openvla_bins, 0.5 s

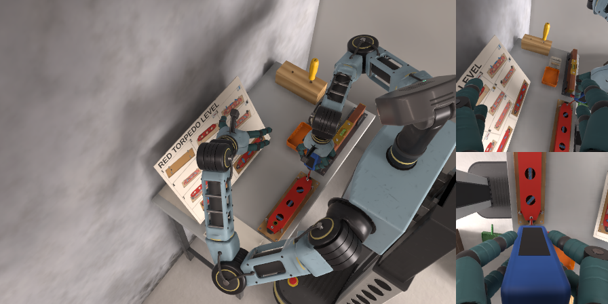R 271 17 1355, 2 46 89, -79 -53 30, 34, tips 19 -24 130, 19 26 131, -19 26 131, -19 -25 130. L 45 -59 1198, 35 -32 88, 93 26 -27, 112, tips 19 66 131, 19 -66 131, -19 -66 131, -19 66 131. Base. Camera 2204, -3 -48 -88

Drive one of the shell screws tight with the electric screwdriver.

128 132 134 128 128 128 44 128 127 129 128 128 127 128 128 128 128 128 128 128 128 128 128 128 128 255 128 128 128 128 128 128 128 128 128 128 128 128 128 128 128
